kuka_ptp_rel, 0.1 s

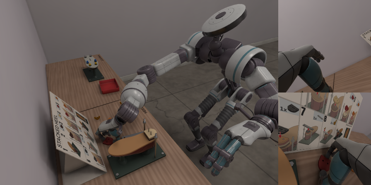R joints 112 1 -73 57 32 -101 95, 956 70 5, 1 -1 -100, 67 -74 1, 29, tips 23 24 138, 24 92 140, 9 55 83. L joints 52 61 18 117 44 -63 24, 743 562 280, 61 10 -78, -78 -11 -62, 119, tips 21 14 152, 30 -130 154, 6 -130 154. Torso joints 288. Base. Camera 1097 730 761, -38 -74 -56, -88 47 -3

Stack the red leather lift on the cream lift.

R: GRIP(26.8)
R: SET_thumb({thumb_x -0.1, thumb_y 1.3, thumb_z -0.7})
R: SET_index({index_x -0.1, index_y -1.4, index_z -0.8})
